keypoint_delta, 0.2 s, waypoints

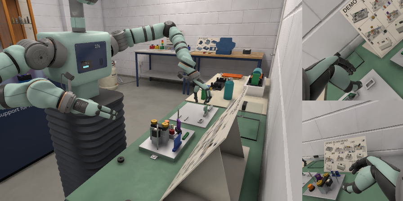R -141 258 565, 54 57 62, 75 0 -66, 35, tips 13 15 104, 20 63 105, 6 63 105. L 244 349 893, -6 99 -10, -85 1 53, 30, tips 13 -18 104, 18 -61 105, 3 -61 105. Base. Camera 469, -1 36 93, 100 2 0

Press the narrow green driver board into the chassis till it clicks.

R500500500496500502503500496t500500500i500501500m500500500 L513500520495499501503499496t500500500i500500500m500500500 B500500500
